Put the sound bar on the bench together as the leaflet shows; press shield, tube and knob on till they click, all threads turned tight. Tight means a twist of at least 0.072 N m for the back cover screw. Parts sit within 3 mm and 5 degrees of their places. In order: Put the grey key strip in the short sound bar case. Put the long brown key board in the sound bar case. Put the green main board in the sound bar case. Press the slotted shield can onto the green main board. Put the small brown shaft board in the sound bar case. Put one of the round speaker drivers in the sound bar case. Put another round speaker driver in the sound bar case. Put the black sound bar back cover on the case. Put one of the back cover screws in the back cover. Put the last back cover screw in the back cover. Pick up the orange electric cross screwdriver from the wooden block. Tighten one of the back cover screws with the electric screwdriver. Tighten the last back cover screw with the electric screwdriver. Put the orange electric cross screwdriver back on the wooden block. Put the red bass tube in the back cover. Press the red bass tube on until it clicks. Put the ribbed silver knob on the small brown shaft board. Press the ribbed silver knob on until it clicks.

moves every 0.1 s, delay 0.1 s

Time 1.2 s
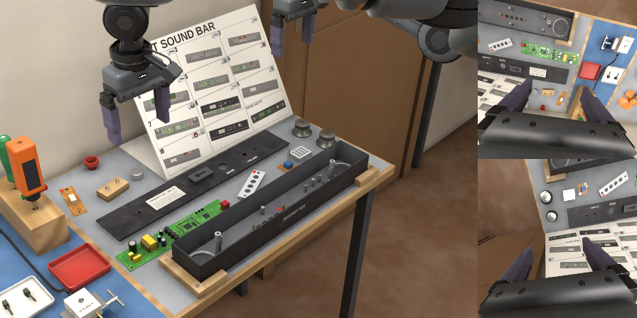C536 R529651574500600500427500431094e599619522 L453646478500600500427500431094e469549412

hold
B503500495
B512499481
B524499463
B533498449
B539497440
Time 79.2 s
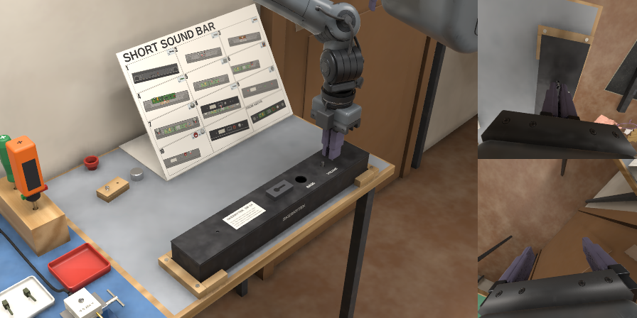C536 R600651636500600500400500491094e623620552 L548688519500600500568500427008e484581516

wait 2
L500501499
L500502500
L499505500
L500507500
L500508500
L500507500
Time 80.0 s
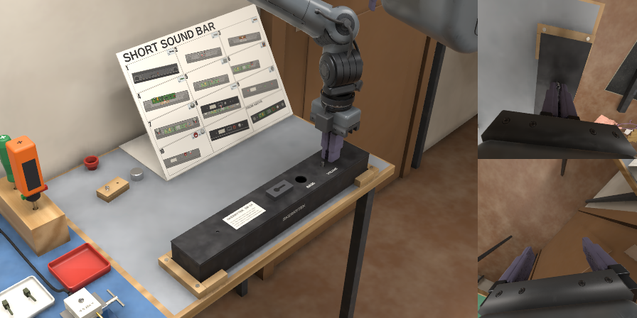C536 R600651636500600500400500491094e622620552 L548690518500600500568500427008e485582515

hold
L500501500
hold
hold
L500501500500500500510
L500501500500500500508
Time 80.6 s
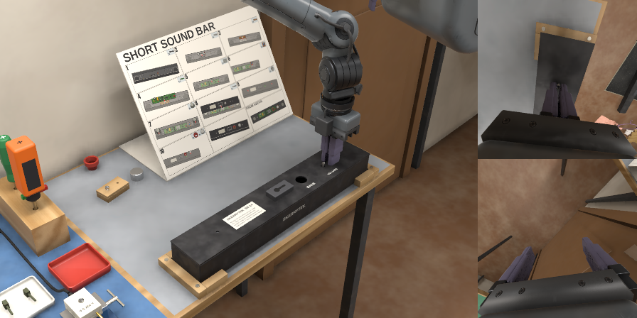C536 R600651636500600500400500491094e623620552 L548692518500600500568500427008e485583515

hold
hold
hold
hold
hold
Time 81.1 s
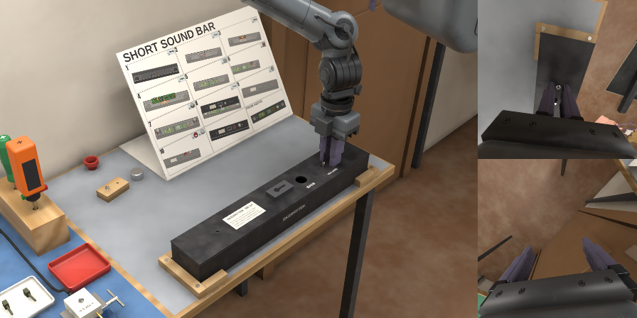C536 R600651636500600500400500491094e622620552 L548692518500600500568500427016e485583515

hold
L500491500
L499482500500499500500
L492475500500495500500
L484474499500489500500
L470482497500480500500
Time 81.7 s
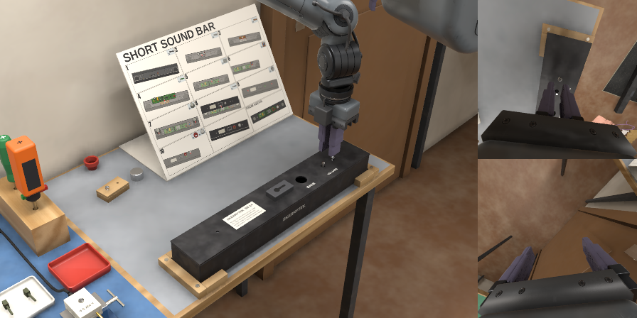C536 R600651636500600500400500491094e622620552 L546684518500600500572500431016e482579515

L459494496499472500504
L452502495499467500500
L450505496500465500500
L449506495500465500500e469493458
L449506495500465500500e473492458
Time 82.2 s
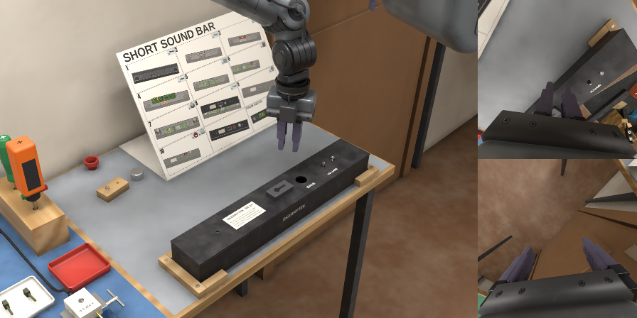C536 R600651636500600500400500491094e622620552 L522682516500600500598500481020e464574498

L449505496500465501500e477494458
L449506495500465501500e481495459
L449506496501465500500e484494460
L449505495500465500500e488495464
L449505495500464500500e492496469
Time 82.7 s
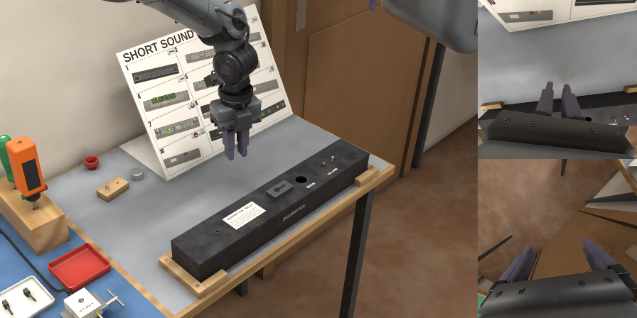C536 R600651636500600500400500491094e622620552 L493685514500600500588500547020e451570475

L449506496500464500500e493495472
L449506496500465500500e495496476
L449505495500466501500
L449505495500465501500
L449506496500465500500
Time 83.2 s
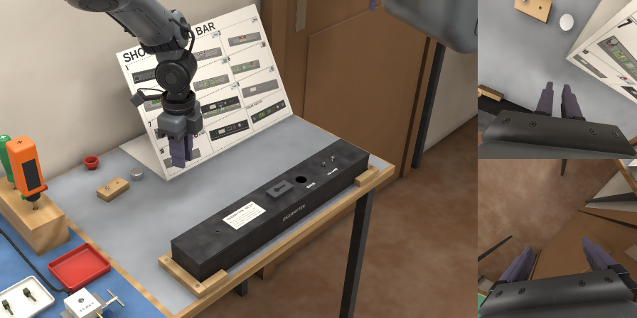C536 R600651636500600500400500491094e622620552 L465688511500600500538500592020e448568460

L449506496500465500500
L450505496500465501500
L450505495500465501500
L453505496501468500500
L465504497501476500500e501503504
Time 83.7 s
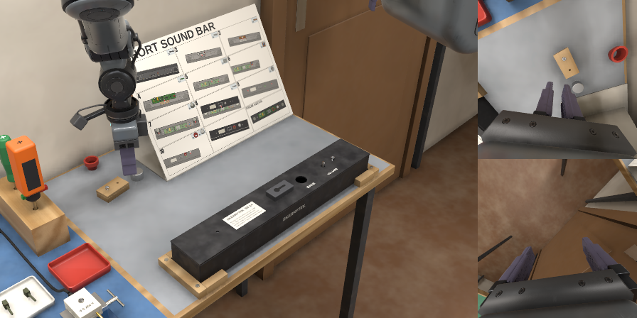C536 R600651636500600500400500491094e622620552 L437691509500600500472500596020e448570456

L478502498500484501500
L489501500500492501500
hold
hold
hold
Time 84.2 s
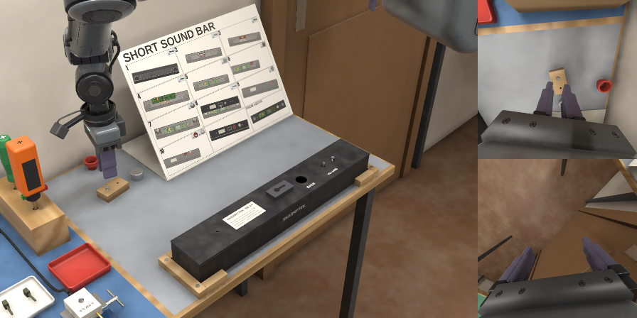C536 R600651636500600500400500491094e623620552 L428692508500600500453500588020e448572458

hold
L500505500
L500511500
L501518500
L500522500
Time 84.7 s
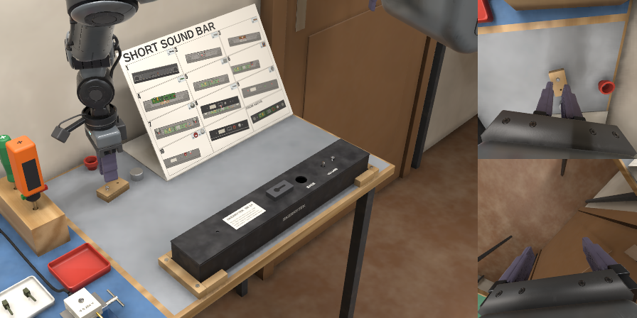C536 R600651636500600500400500491094e622620552 L428696508500600500453500588020e449573459

L500518500
L500512500
L500506500
hold
hold
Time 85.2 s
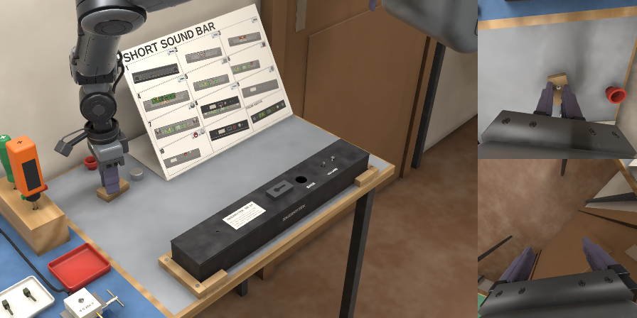C536 R600651636500600500400500491094e622620552 L429703508500600500453500588020e451578462

hold
L500500500
L500500500499500500480
hold
hold
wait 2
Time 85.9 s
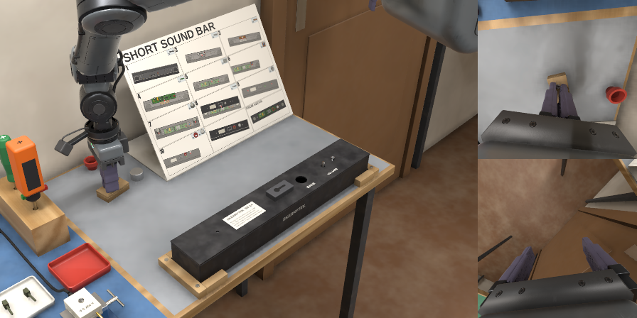C536 R600651636500600500400500491094e622620552 L429703508500600499453500588008e451578463

hold
L500496500
L500489500
L504485497
L511485491
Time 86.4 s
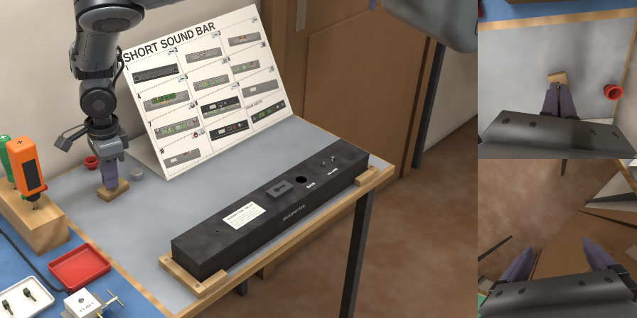C536 R600651636500600500400500491094e622620552 L429700508499600500453500588008e450577462

L522487483
L531488476
L538489472
L540489471500500499500
L540489471e500487471
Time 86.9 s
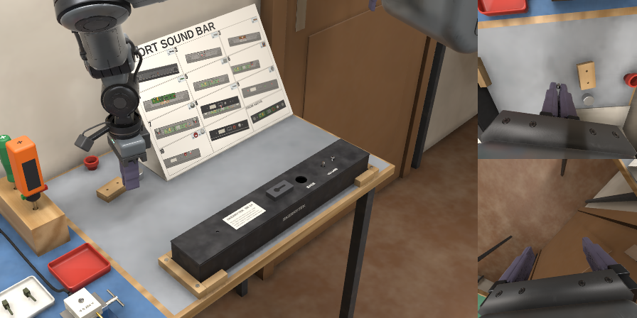C536 R600651636500600500400500491094e622620552 L444693497499600500453500588008e448570447

L540489470e501487473
L540489471
L540489470
L540489470
L539489470500499499500
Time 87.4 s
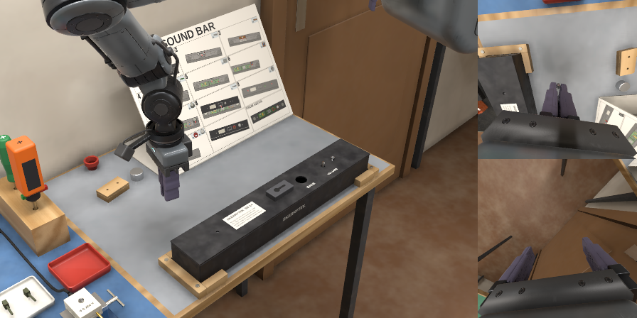C536 R600651636500600500400500491094e622620552 L466686480500600500453500588008e449564431

L539489471
L539490472
L534496476500500500500
L525506481
L516513488
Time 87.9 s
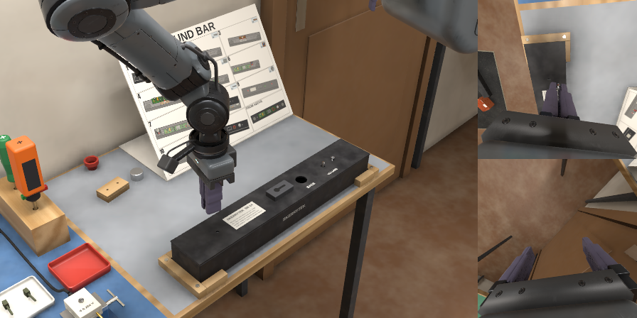C536 R600651636500600500400500491094e622620552 L486682465500600500452500588008e451561421

L508516494
L502513498
L500506500
hold
hold
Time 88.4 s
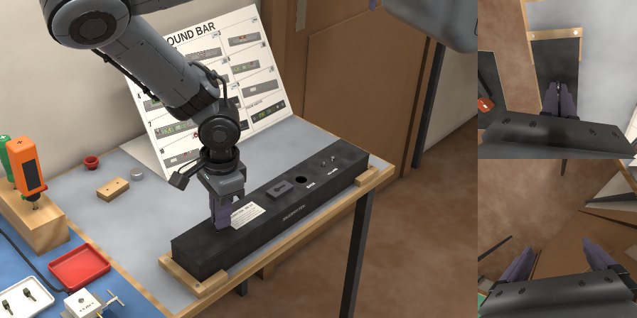C536 R600651636500600500400500491094e622620552 L489688463500600500452500588008e451564423

L500502500
L501503500
L501505500
L500507500
L500508500
L500507500
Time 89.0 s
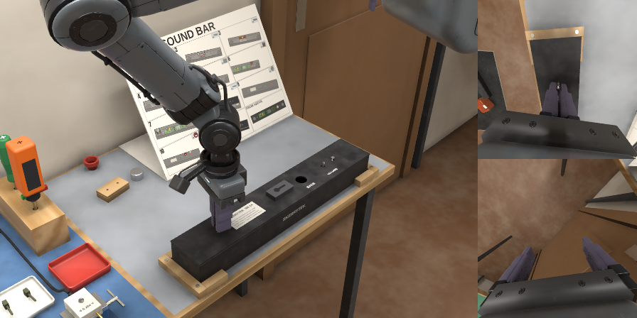C536 R600651636500600500400500491094e622620552 L489690463500600500452500588008e451565425

L500504500
hold
hold
L500501500500500500510
L500501500500500500508
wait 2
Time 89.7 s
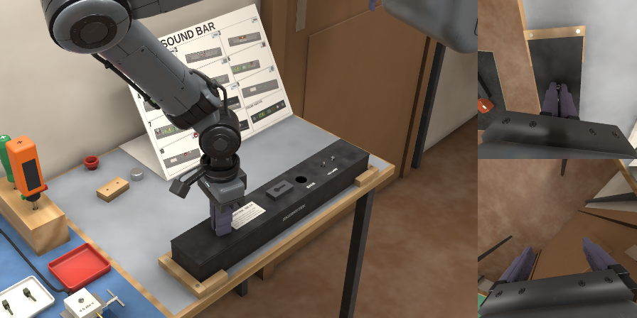C536 R600651636500600500400500491094e622620552 L489692463500600500452500588008e451567426

hold
hold
hold
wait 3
L500491501
L499483502
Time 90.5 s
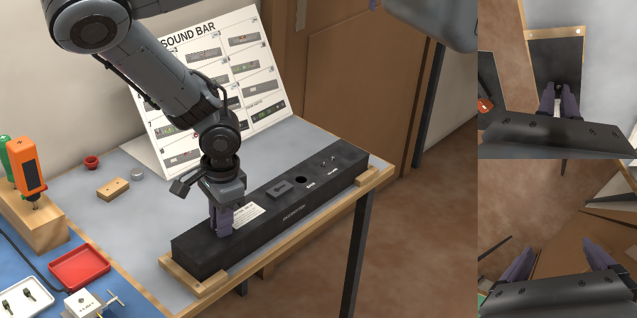C536 R600651636500600500400500491094e622620552 L489692463500600500452500588016e451567426

L494482509
L489484519
L481490532
L475496541500500500540e493504525
L472499546500500500540e493506532
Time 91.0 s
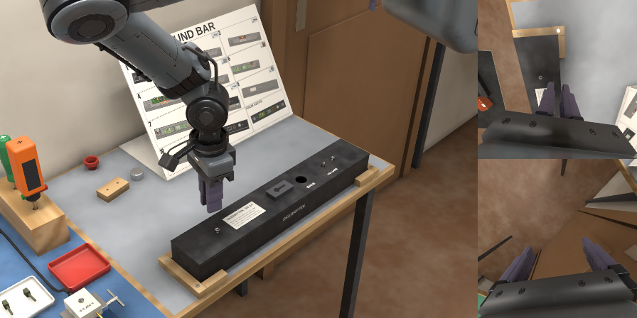C536 R600651636500600500400500491094e622620552 L483684473500600500452500588016e450564426

L472499546500500500540e494506531
L476501540500500500540e496506530
L480504534500500500540e497506526
L487510521500500500534
L494514509
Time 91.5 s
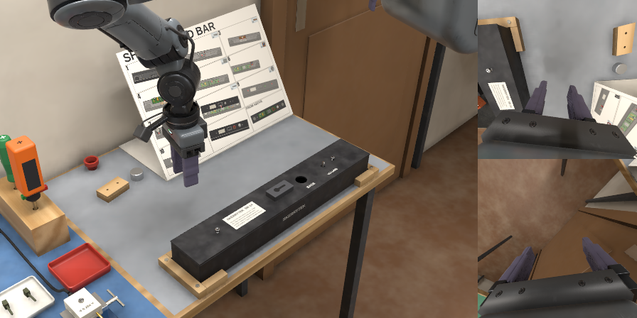C536 R600651636500600500400500491094e622620552 L470685495500600500452500588049e447567442

L498510502
hold
hold
hold
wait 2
B498503505
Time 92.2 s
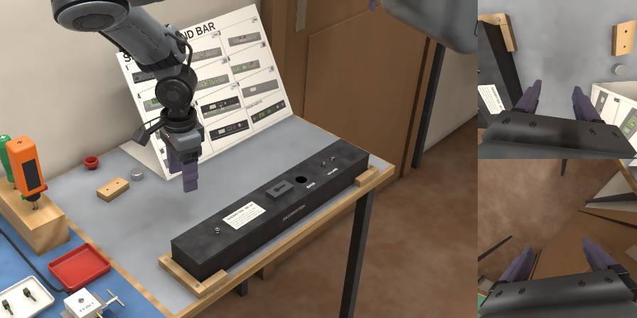C536 R600651636500600500400500491094e622620552 L469688496500600500452500588061e448569445

B492513517
L499500498 B483525534
B475536549
B470543559
B469545561
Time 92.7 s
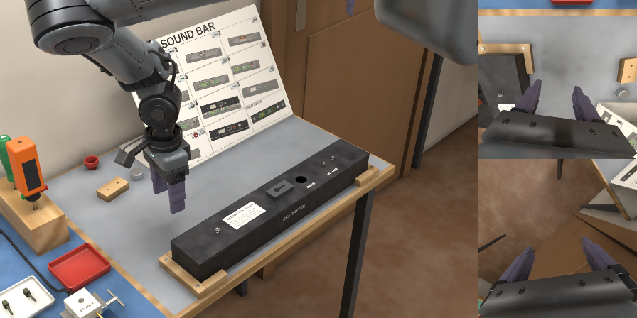C536 R579651626500600500402500482094e609620544 L462689475500600500444500583061e445569422

B472541556
B477533546
B485522531
B493510514
hold
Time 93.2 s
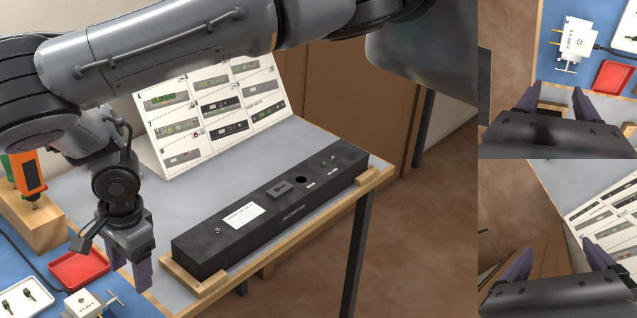C536 R538652598500600500407500463094e583620525 L452688427500600500429500571061e446569373

hold
hold
hold
hold
hold
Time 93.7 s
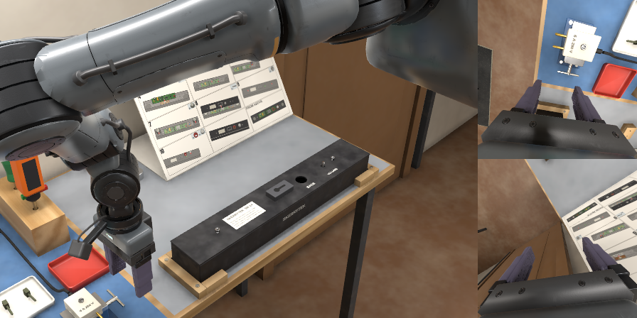C536 R538651598500600500407500463094e583620524 L452689427500600500429500571061e446569372

L500493500
L499483501
L496470503
L492461507501500499500
L486459514502501498500
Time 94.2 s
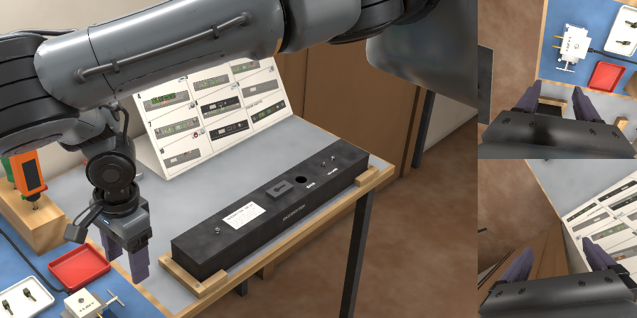C536 R538651598500600500407500463094e583620524 L451679428500600500429500571061e446566369

L479462520502501497500
L473468526503501497500
L469473530503501497500
L469476531503501496500
L468476531504501496500e491492523
